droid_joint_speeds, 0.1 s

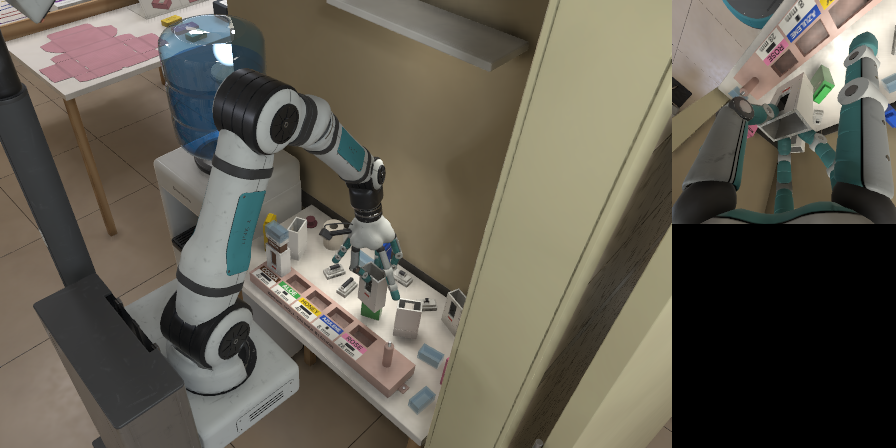R joints -11 19 121 -19 45 27, 492 22 227, -1 -24 -97, 100 -4 0, 34, tips 0 -24 146, 100 -32 140, 15 21 146, -15 21 146, -100 -33 140. Torso joints 785. Base. Camera -191 -551 1185, 51 53 -68, 74 -68 3

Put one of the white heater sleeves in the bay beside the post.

[0.05, 0.09, 0.53, -0.37, -0.72, 0.09, 0.87, 0.000, 0.000, 0.000, -0.016, 0.007, 0.003, 0.019, -0.008, 0.010, -0.011, -0.019, 0.004, 0.000, 0.000, 0.000, 0.001, 0.000, 0.000, 0.00]
